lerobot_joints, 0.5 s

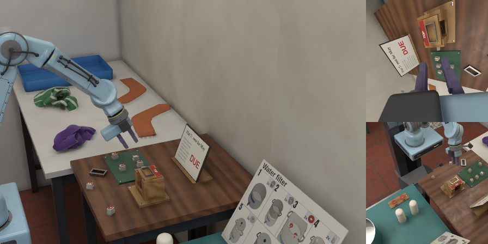R joints -9 17 -8 115 -19 25 100, 564 -8 206, 44 -11 -89, -89 5 -44, 26. Torso joints 522. Base. Camera 96 -1497 991, 36 83 -42, 91 -41 -1
{"j1.pos": -8.9, "j2.pos": 17.5, "j3.pos": -8.5, "j4.pos": 115.4, "j5.pos": -19.0, "j6.pos": 25.4, "j7.pos": 100.0, "grip.pos": 37, "t1.pos": 521.8, "forward.pos": 0.0, "left.pos": 0.0, "turn_left.pos": 0.0}

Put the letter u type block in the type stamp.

{"j1.pos": -17.2, "j2.pos": 41.4, "j3.pos": -9.6, "j4.pos": 93.3, "j5.pos": -32.9, "j6.pos": 53.5, "j7.pos": 92.6, "grip.pos": 37, "t1.pos": 522.1, "forward.pos": 0.0, "left.pos": -0.2, "turn_left.pos": 0.0}
